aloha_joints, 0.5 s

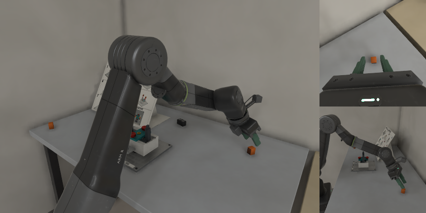R joints 20 37 75 -22 36 36, 648 -336 865, 44 -40 -81, -67 -74 0, 44. Torso joints 248. Base. Camera -154 -327 1284, 84 39 -37, 42 -91 0
[0.355, 0.645, 1.304, -0.389, 0.630, 0.631, 0.40, 0.248, 0.000, 0.000, 0.000]

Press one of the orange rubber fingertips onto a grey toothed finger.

[0.373, 0.666, 1.318, -0.384, 0.563, 0.603, 0.40, 0.248, 0.000, 0.000, 0.000]
